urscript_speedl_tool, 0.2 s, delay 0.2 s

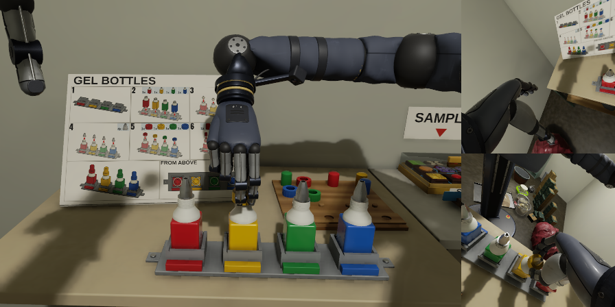R 26 226 507, 1 100 0, 1 0 -100, 28, tips 15 25 124, 24 68 125, 6 69 125, -10 40 63, -21 40 56. L -179 28 285, 0 100 0, 75 0 -66, 96, tips 15 12 123, 21 -106 124, 4 -106 125, -13 -107 122, -28 -104 102. Base. Camera 351, 1 31 95, 100 -2 0

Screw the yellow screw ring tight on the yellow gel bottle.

speedl(in_tool([-0.001, 0.002, 0.002, 0.03, 0.02, 1.83]), a=5) # right
rq_move(218) # right
set_thumb([0.000, 0.000, 0.000]) # right
set_index([0.000, 0.000, 0.000]) # right
set_middle([0.000, 0.000, 0.000]) # right
set_ring([0.000, 0.000, -0.008]) # right
set_little([-0.003, -0.001, -0.006]) # right
speedl(in_tool([0.000, 0.000, 0.000, 0.00, 0.00, 0.00]), a=5) # left
rq_move(0) # left
set_thumb([0.000, 0.000, 0.000]) # left
set_index([0.000, 0.000, 0.000]) # left
set_middle([0.000, 0.000, 0.000]) # left
set_ring([0.000, 0.000, 0.000]) # left
set_little([0.000, 0.000, 0.000]) # left
set_base([0.000, 0.000, 0.00])
